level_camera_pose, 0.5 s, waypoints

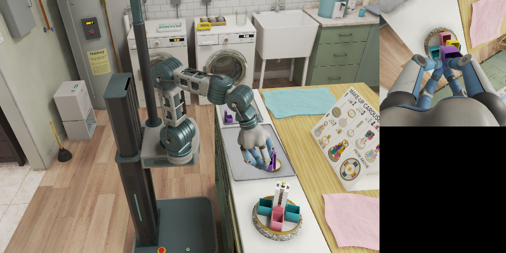R 217 727 761, 32 93 -19, 33 -29 -90, 5, tips 0 -13 156, 13 0 156, 0 11 157, -9 0 157. Base. Camera 961, -3 59 81, 100 5 0
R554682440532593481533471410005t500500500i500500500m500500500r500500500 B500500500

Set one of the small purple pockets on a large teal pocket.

R554684426532593480532470410000t500509495i484500491m500482489r517500490
